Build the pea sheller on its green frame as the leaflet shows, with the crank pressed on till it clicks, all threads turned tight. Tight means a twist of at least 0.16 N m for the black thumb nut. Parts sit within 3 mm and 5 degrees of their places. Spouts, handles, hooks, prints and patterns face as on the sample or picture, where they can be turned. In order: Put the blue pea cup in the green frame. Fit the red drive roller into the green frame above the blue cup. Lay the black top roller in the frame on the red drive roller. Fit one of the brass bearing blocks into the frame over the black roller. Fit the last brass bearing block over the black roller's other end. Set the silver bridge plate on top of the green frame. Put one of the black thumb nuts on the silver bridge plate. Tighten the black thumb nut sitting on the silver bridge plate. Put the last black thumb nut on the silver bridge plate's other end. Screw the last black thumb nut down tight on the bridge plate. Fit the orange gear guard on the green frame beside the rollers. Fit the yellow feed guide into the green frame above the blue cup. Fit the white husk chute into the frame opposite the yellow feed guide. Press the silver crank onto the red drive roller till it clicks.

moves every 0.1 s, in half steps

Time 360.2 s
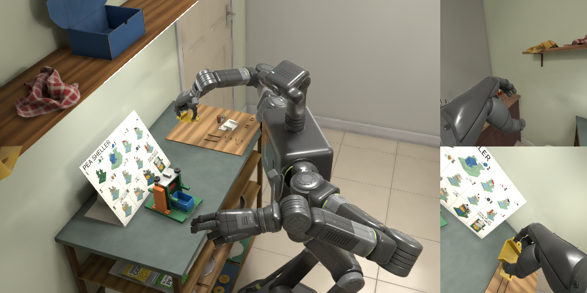C537 R453780683503598517403499523031t515515624i515577626m506545563r490543556l478541551e536753715 L484719462433565535573550547062t515492624i524415625m506415625r490460566l479461559e601739456

R506472420498442499500
R503476421498442499500
R503480421498442499500
R503482423498442499500
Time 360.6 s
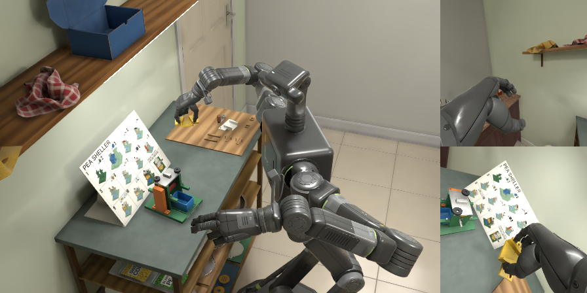C537 R454776670498599517401500488031t515515624i515577626m506545563r490543556l478541551e534752715 L484719462433565535573550547062t515492624i524415625m506415625r490460566l479461559e601739456

R503488423498444499500
R503492423498442499500
R504498425498442499500
R502502427498442499500
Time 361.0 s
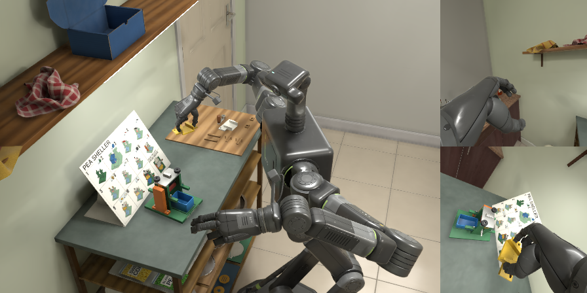C537 R455774653491599514416500446031t515515624i515577626m506545563r490543556l478541551e529749715 L484719462433565535573550547062t515492624i524415625m506415625r490460566l479461559e601739456

R502506427498442499500
R500510424498444499500
R501520416498450499500
R500532405498458499500
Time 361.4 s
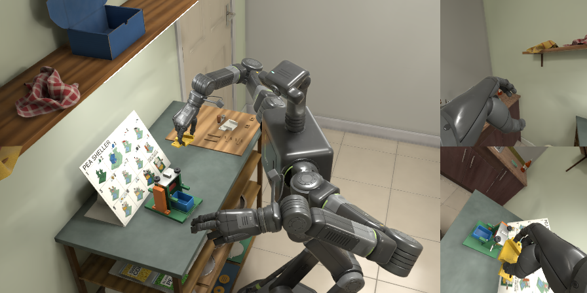C537 R455777637487599509440500420031t515515624i515577626m506545563r490543556l478541551e520745714 L484719462433565535573550547062t515492624i524415625m506415625r490460566l479461559e601739456

R498546400500474500500
R495560401500488500500e415472469
R493572409e415474465
R491582421
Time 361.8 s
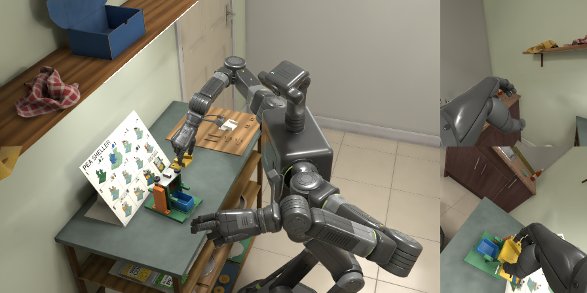C537 R454789618487599508448500415031t515515624i515577626m506545563r490543556l478541551e504740708 L484719462433565535573550547062t515492624i524415625m506415625r490460566l479461559e602739456

R488592437
R486592453
R484582473
R485566489
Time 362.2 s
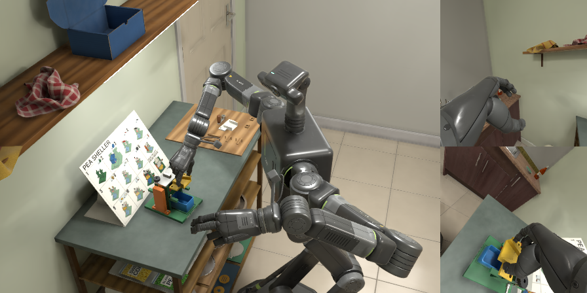C537 R452806609487599508448500415031t515515624i515577626m506545563r490543556l478541551e491742701 L484719462433565535573550547062t515492624i524415625m506415625r490460566l479461559e602739456

R488546498
R491530501
R492520504
R494516504
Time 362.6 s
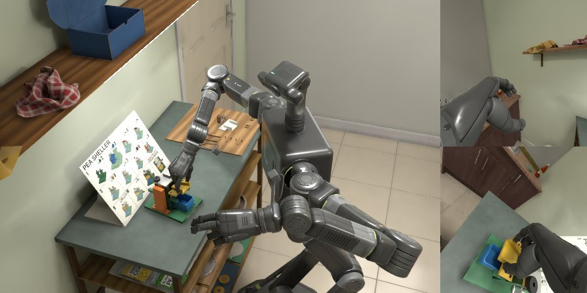C537 R450813609487599508447500415031t515515624i515577626m506545563r490543556l478541551e489745700 L484719462433565535573550547062t515492624i524415625m506415625r490460566l479461559e602739456

R495510503
hold
hold
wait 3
R499500504
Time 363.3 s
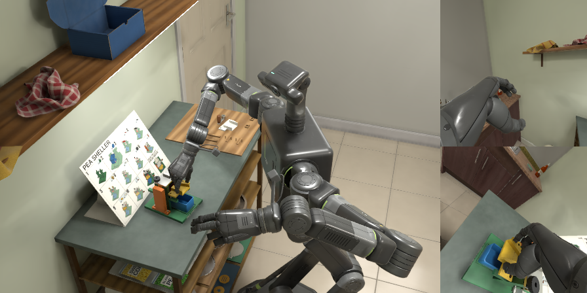C537 R450814609487599508447500415031t515515624i515577626m506545563r490543556l478541551e489746700 L484719462433565535573550547062t515492624i524415625m506415625r490460566l479461559e602739456

hold
hold
hold
R500500500501498503500
R502500501503496505500
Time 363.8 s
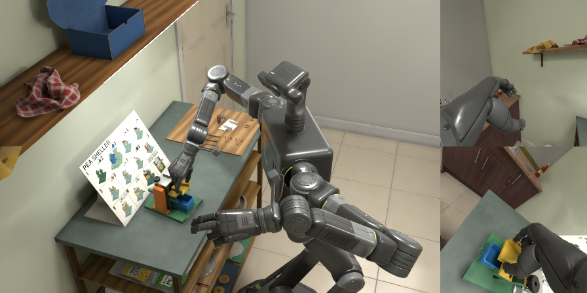C537 R450814610486599508447500415031t515515624i515577626m506545563r490543556l478541551e489746700 L484719462433565535573550547062t515492624i524415625m506415625r490460566l479461559e602739456

R501500503503498505500
R498498506
R494500504499500502500
R495502503
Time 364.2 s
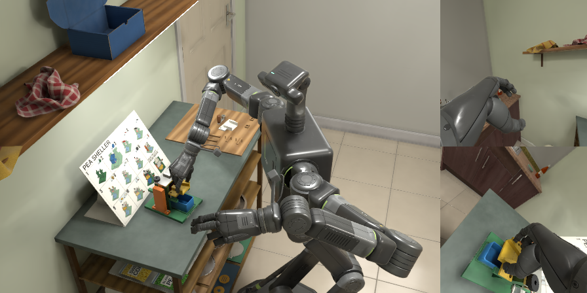C537 R450814610484598509448499414031t515515624i515577626m506545563r490543556l478541551e489746700 L484719462433565535573550547062t515492624i524415625m506415625r490460566l479461559e601739456

R497506501
R497506501
R497506501
R497506501
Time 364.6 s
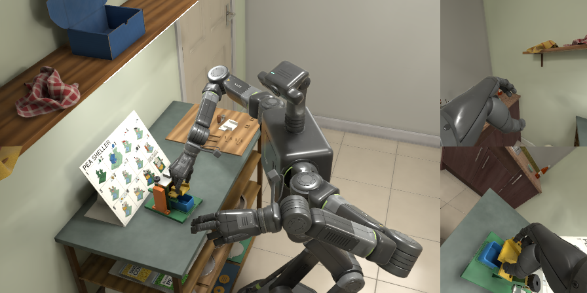C537 R450815610483598509448499414031t515515624i515577626m506545563r490543556l478541551e489747700 L484719462433565535573550547062t515492624i524415625m506415625r490460566l479461559e602739456

R497506501
R497506501
hold
hold
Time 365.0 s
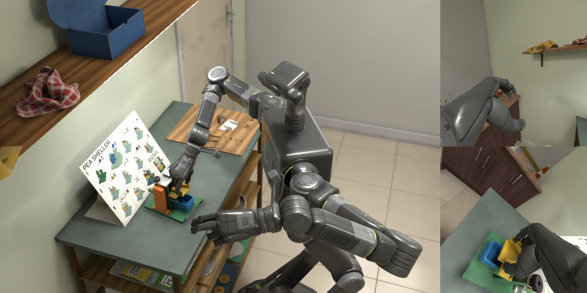C537 R450816610483598509448499414031t515515624i515577626m506545563r490543556l478541551e489748700 L484719462433565535573550547062t515492624i524415625m506415625r490460566l479461559e602739456

hold
R500504500502500501500
R500508500
R500512500502502501500
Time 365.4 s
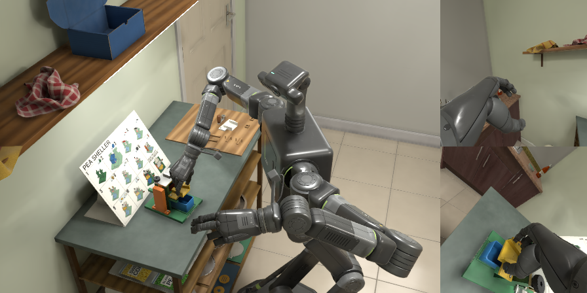C537 R450817610483598510448499414031t515515624i515577626m506545563r490543556l478541551e489748700 L484719462433565535573550547062t515492624i524415625m506415625r490460566l479461559e602739456

R498510499t501512498i501488498
R498506499t500504500i500496500
Rt500499500i500501500
Rt500499500i500501500
Rt500498500i500502500
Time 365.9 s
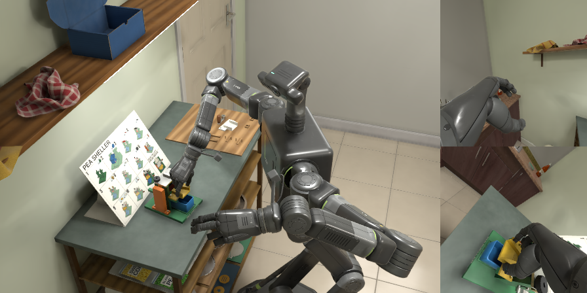C537 R450818610483598510448500415034t515513625i515579626m506545563r490543556l478541551e488749699 L484719462433565535573550547062t515492624i524415625m506415625r490460566l479461559e602739456

Rt500498500i500502500
Rt500495500i500506500m500500502r500499501l500499501
Rt500497500i500505500m500499506r500499502l500499504
Ri500503500r500498506l500499503
Rm500500506r500499504l501499506
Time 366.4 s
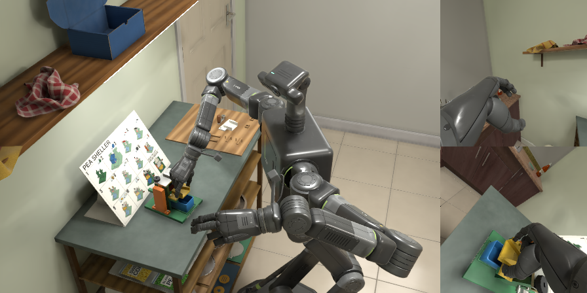C537 R450818610483598510448500415040t515509625i515584626m506544568r490541560l478540555e488749699 L484719462433565535573550547062t515492624i524415625m506415625r490460566l479461559e602739456

Rm500500506r500499507
Rl501499504
Rr500499503
Rm500500501r500500501
Rr500500501
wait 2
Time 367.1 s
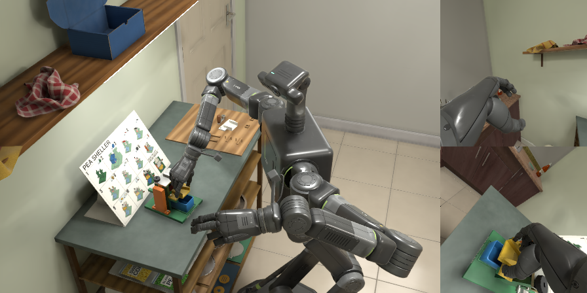C537 R450818610483598510448500415040t515509625i515584626m506544574r490540566l479539559e488749699 L484719462433565535573550547062t515492624i524415625m506415625r490460566l479461559e602739456

R499488502e500486500
R499472502t500496500i500504500
R501448504
R506434513
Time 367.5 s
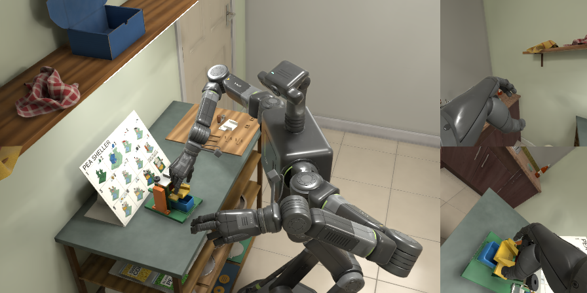C537 R451812610483598510448499415045t515506625i515588626m506544574r490540566l479539559e489746700 L484719462433565535573550547062t515492624i524415625m506415625r490460566l479461559e602739456

R516426541
R524430572
R533444598
R538460608
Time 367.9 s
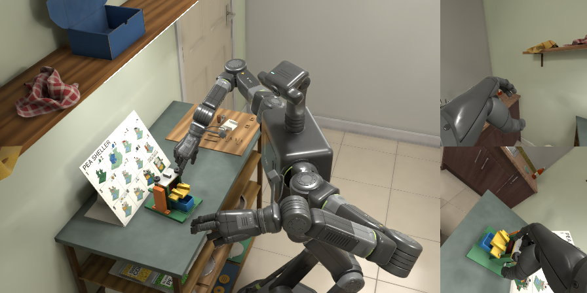C537 R455800622482598510448499415045t515506625i515588626m506544574r490540566l479539559e506744709 L484719462433565535573550547062t515492624i524415625m506415625r490460566l479461559e602739456

R539476610501502498500
R536482611501508498500
R533490608499524496500e642544512
R529494601498542493500e625542500
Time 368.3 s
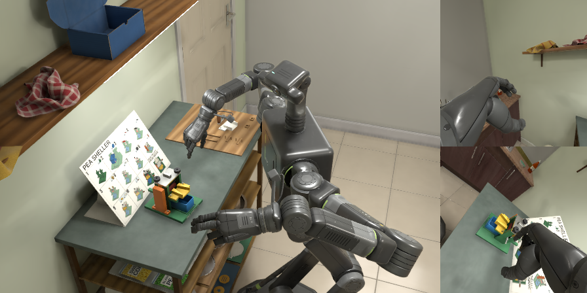C537 R464796646485598511439499421045t515506625i515588626m506544574r490540566l479539559e536752715 L484719462433565535573550547062t515492624i524415625m506415625r490460566l479461559e601739456

R526496587494552492500
R522498579494556492500
R521502577494558494500
R521502575494560494500e576522481
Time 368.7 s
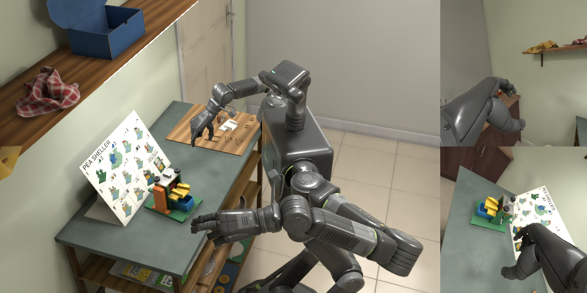C537 R469796660492599510417499445045t515506625i515588626m506544574r490540566l479539559e554757713 L484719462433565535573550547062t515492624i524415625m506415625r490460566l479461559e602739456

R521502575491558495500e572526476
R521504575491558495500e567520476
R521504577492558497500e566516474
R523508577492558497500e560516472
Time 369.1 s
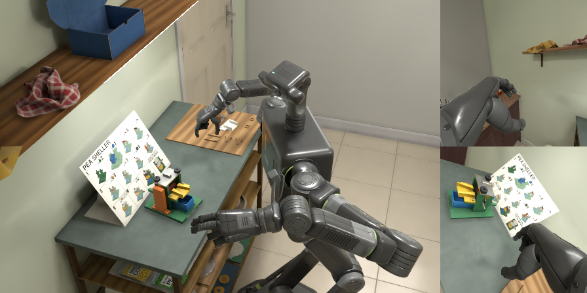C537 R474797676499600505401500487045t515506625i515588626m506544574r490540566l479539559e568761708 L484719462433565535573550547062t515492624i524415625m506415625r490460566l479461559e601739456

R523506577492558499500e556516470
R524508580492556499500e550516470
R524510578491556501500e546518469
R524510578491558501500e541518472
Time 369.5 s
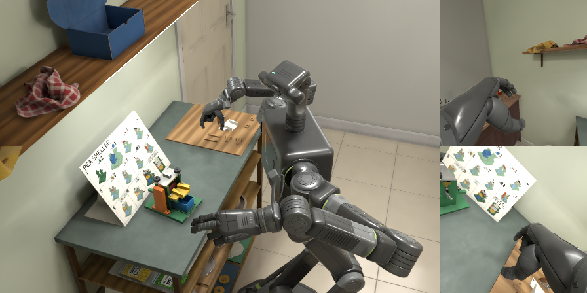C537 R480799691499600499403500525045t515506625i515588626m506544574r490540566l479539559e578765703 L484719462433565535573550547062t515492624i524415625m506415625r490460566l479461559e601739456

R523512577491558503500e539516473
R523512577492558504500e529516476
R523514575492558504500e527520477
R524514573494558506500e518518479
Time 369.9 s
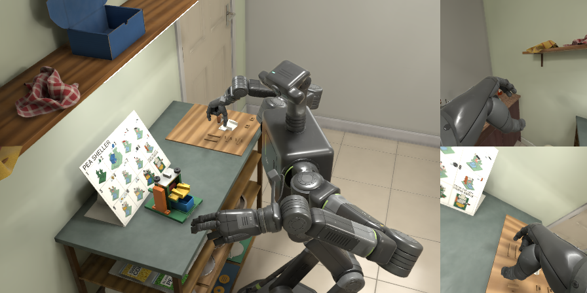C537 R485801706495600493421500561045t515506625i515588626m506544574r490540566l479539559e583768698 L484719462433565535573550547062t515492624i524415625m506415625r490460566l479461559e601739456

R524516573494558506500e517522480
R523516571496558507500e512524483
R521518568496556507500
R521518564496556507500e506504494
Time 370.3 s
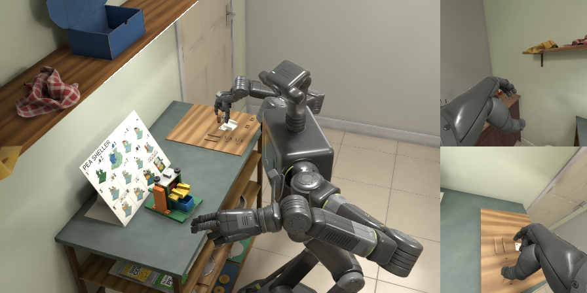C537 R489805720487599493450499586045t515506625i515588626m506544574r490540566l479539559e585772695 L484719462433565535573550547062t515492624i524415625m506415625r490460566l479461559e601739456

R521520564497558509500e507492498
R521520562497558509500e503480505
R520520560499558510500e499480508
R519520557499558508500e494480513
